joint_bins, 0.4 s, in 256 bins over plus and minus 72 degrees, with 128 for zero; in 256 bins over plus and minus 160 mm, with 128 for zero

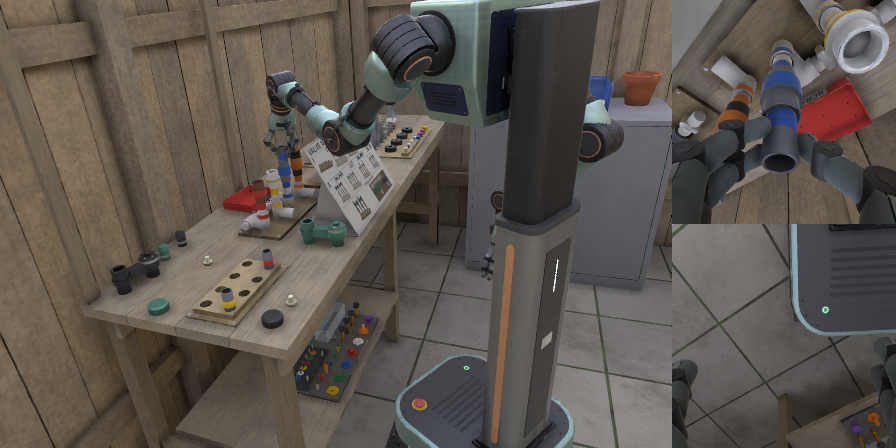R joints -40 0 92 0 -52 -90, 120 -236 620, 0 0 -100, 0 100 0, 126, tips 0 -75 146, 12 74 147, -12 74 147. L joints 43 -6 70 -1 -92 -103, 695 171 997, 35 -8 -93, 27 96 2, 17, tips 0 17 144, 12 -17 146, -12 -18 146. Torso joints 788. Base. Camera -625 957 1451, 72 -54 -43, -63 -78 -8

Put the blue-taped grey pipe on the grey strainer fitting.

128 128 128 128 128 128 255 128 128 128 128 128 128 128 128 128 130 128 129 128 125 128 55 128 141 131 128 115 130 128 116 130 128 128 128 128
